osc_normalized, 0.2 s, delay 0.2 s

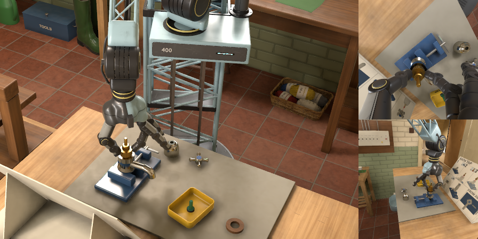R 696 -131 128, 0 1 -100, -39 92 0, 27, tips 0 -26 175, 30 109 169, 0 25 177, -30 110 169. Base. Camera 1825 45 1144, -78 -2 -63, -6 100 4

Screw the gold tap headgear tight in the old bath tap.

[0.000, -0.001, -0.003, 0.002, -0.001, -0.561, 0.84, 0.000, 0.000, 0.000, 0.000, -0.021, 0.006, 0.000, 0.007, 0.008, 0.000, -0.026, 0.012, 0.000, 0.000, 0.000]
